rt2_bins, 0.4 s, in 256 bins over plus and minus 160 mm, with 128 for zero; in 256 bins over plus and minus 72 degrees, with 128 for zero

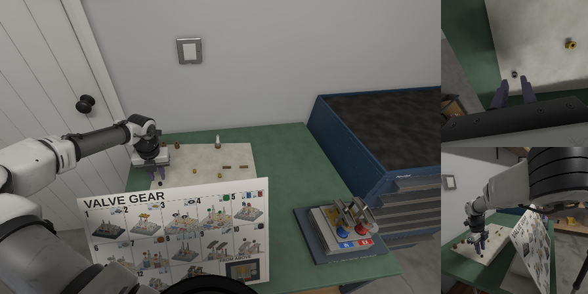R 738 148 59, 0 0 -100, 0 -100 0, 26. Base. Camera 251 -11 658, 71 -10 -70, -13 -99 0

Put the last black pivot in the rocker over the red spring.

0 127 128 107 128 128 128 205 128 128 128
